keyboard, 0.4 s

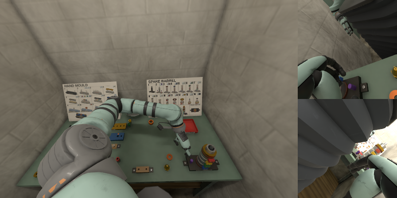R 213 624 -122, -2 93 36, -20 -36 91, 81, tips 13 -10 103, 18 89 104, 3 90 105. L 135 529 238, 0 100 0, -51 0 86, 29, tips 13 -11 92, 13 -68 93, 5 -37 61. Base. Head 45 36. Camera 637, -3 63 78, 100 5 0

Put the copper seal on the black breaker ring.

L> a42 f61 w8 thumb 0 -1 -2 index 1 1 -3 middle 0 0 1
